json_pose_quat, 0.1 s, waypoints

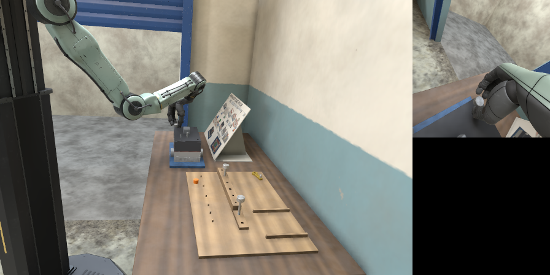R 305 521 941, 0 0 -100, -80 60 0, 30, tips 20 32 148, 31 80 150, 8 81 150, -13 48 80. Base. Camera 748 -782 1343, -20 92 -32, 97 23 7
{"arm": {"position": [0.305, 0.521, 0.941], "rotation": [0.001, -0.450, 0.893, 0.001], "gripper": 0.030, "thumb": [0.020, 0.032, 0.148], "index": [0.031, 0.080, 0.150], "middle": [0.008, 0.081, 0.150], "ring": [-0.013, 0.048, 0.080]}, "base": [0.000, 0.000, 0.000]}

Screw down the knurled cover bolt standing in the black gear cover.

{"arm": {"rotation": [-0.003, -0.446, 0.895, 0.001], "gripper": 0.025, "thumb": [0.020, 0.035, 0.148], "index": [0.031, 0.076, 0.150], "middle": [0.009, 0.076, 0.150], "ring": [-0.013, 0.048, 0.079]}, "base": [0.000, 0.000, 0.001]}
